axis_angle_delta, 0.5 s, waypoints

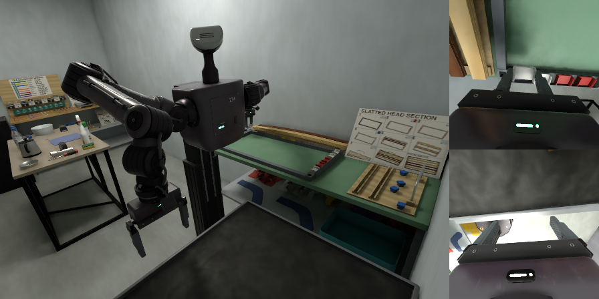R 385 -475 1043, 0 0 -100, 0 -100 0, 110. L -312 637 893, 0 -1 -100, 0 -100 1, 46. Base. Camera 809 -625 1441, -69 60 -40, 69 72 -9

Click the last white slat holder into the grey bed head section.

right position: 0.0 -0.1 0.0
left position: -3.6 1.0 -1.0; rotation: 0.82 -0.12 -0.57 0.6; gripper: 3.6
base: 0.0 0.0 0.0
